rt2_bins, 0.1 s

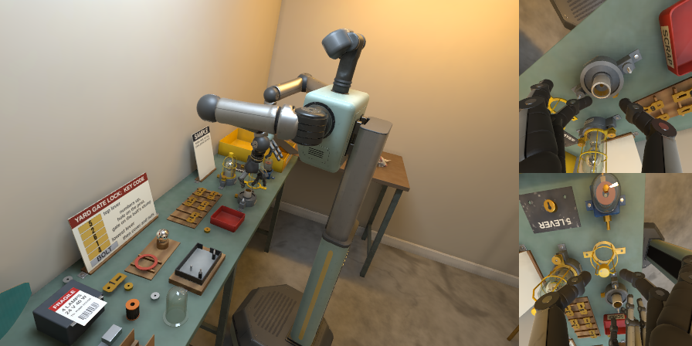R 400 -183 182, -1 0 -100, -99 -11 1, 42, tips 0 -31 145, 23 103 129, 0 29 146, -23 103 129. L 350 19 107, 15 -8 -98, 45 89 0, 40, tips 0 30 144, 23 -81 144, 0 -27 146, -23 -91 139. Base. Camera -190 1159 824, 35 -82 -46, -87 -47 16

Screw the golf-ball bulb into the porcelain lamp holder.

0 128 128 128 128 128 128 169 128 128 128 128 128 128 128 128 128 128 128 128 130 144 134 128 130 130 140 128 128 128 128 126 126 128 128 128 128 126 125 128 128 128
